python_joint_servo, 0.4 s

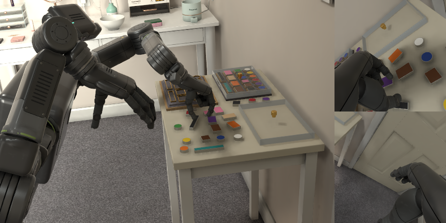R joints 164 75 -78 119 -72 112 -133, 368 -329 263, 0 0 -100, 100 0 0, 96, tips 15 -12 123, 21 106 124, 4 106 125, -13 107 122, -28 104 102. L joints 125 33 -90 114 66 -91 88, 565 90 53, 2 0 -100, -99 -14 -2, 19, tips 15 -23 125, 15 -70 125, 7 -43 73, -10 -41 66, -22 -39 60. Torso joints 73. Base. Camera 478 -1168 684, -1 90 -44, 100 -2 -8
right.servo_j([2.865, 1.318, -1.365, 2.076, -1.262, 1.947, -2.316])
right.gripper.move(0.096)
right.move_thumb(0.015, -0.012, 0.123)
right.move_index(0.021, 0.106, 0.124)
right.move_middle(0.004, 0.106, 0.125)
right.move_ring(-0.013, 0.107, 0.122)
right.move_little(-0.028, 0.104, 0.102)
left.servo_j([2.184, 0.582, -1.565, 1.992, 1.149, -1.595, 1.530])
left.gripper.move(0.019)
left.move_thumb(0.015, -0.023, 0.125)
left.move_index(0.015, -0.070, 0.125)
left.move_middle(0.007, -0.043, 0.073)
left.move_ring(-0.010, -0.041, 0.066)
left.move_little(-0.022, -0.039, 0.060)
torso.move(0.073)
base.move(0.000, 0.000, 0.000)

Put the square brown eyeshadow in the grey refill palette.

right.servo_j([2.865, 1.316, -1.365, 2.077, -1.261, 1.946, -2.314])
left.servo_j([2.149, 0.351, -1.570, 1.860, 1.115, -1.637, 1.633])
left.move_thumb(0.015, -0.022, 0.124)
left.move_little(-0.021, -0.039, 0.059)
